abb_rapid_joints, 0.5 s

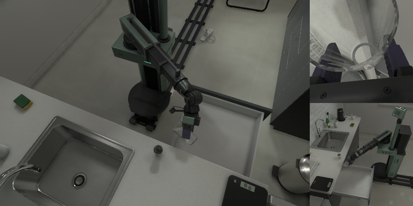R joints -55 110 110 -31 -61 -27, 520 536 971, 65 14 -75, -76 4 -65, 61. Torso joints 638. Camera 882 586 1872, -44 -26 -86, -41 91 -7
MoveAbsJ [-55.4,110.0,110.0,-31.0,-61.1,-27.3], vmax, fine, tool0;
g_MoveTo 60.6;
Set_torso [638.3];

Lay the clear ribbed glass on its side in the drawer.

MoveAbsJ [-56.6,113.1,113.1,-30.3,-65.3,-5.0], vmax, fine, tool0;
g_MoveTo 50.7;
